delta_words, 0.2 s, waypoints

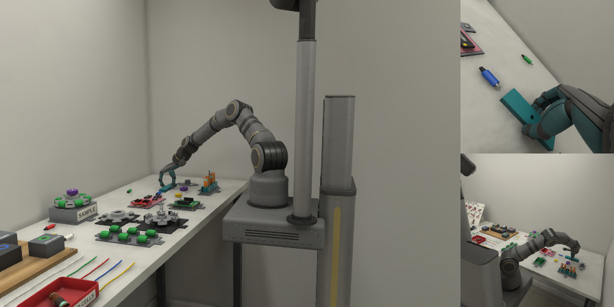R -280 422 1676, 0 100 -1, -96 0 27, 27, tips 13 17 105, 20 57 106, 6 56 106. Base. Camera 436, 0 16 99, 100 0 0

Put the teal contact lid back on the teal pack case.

R right 0 close 16t501512497i500496498m500496497 B500500500
